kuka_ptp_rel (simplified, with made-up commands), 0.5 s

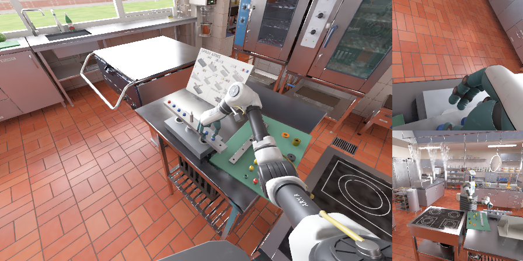R joints 41 24 68 -123 103 107, 531 -227 117, 0 -1 -100, 28 96 0, 25, tips 15 27 125, 24 66 125, 6 67 125, -10 40 66, -21 39 59. Torso joints 434. Base. Head -17 44. Camera 73 -29 622, 69 -21 -69, -29 -96 0

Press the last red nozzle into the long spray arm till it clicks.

PTP_REL {A1 1.71, A2 2.51, A3 0.57, A4 2.28, A5 2.49, A6 0.97}
GRIP(24.6)
